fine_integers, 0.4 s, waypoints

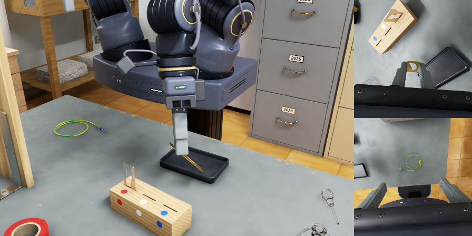R 428 -23 296, 0 0 -100, 0 -100 0, 110. L 458 316 85, 20 20 -96, -76 -59 -28, 24. Camera 912 602 398, -76 -49 -44, -54 84 0
42760,-2284,29562,31395,12,-34,11000,45839,31634,8515,-25811,12573,-1398,2383

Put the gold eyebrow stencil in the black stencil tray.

42797,-2269,29506,31402,10,-21,11000,40680,29480,6015,-20819,17091,4592,0
